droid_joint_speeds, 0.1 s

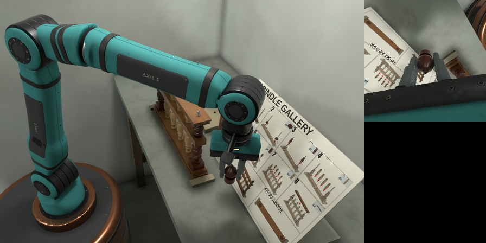R joints 35 9 89 0 82 -106, 628 -393 162, 0 1 -100, -95 32 0, 31. Camera 413 -864 718, 15 78 -61, 98 -19 0

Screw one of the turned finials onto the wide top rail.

[-0.02, -0.01, -0.47, 0.00, 0.48, 0.03, 1.00]
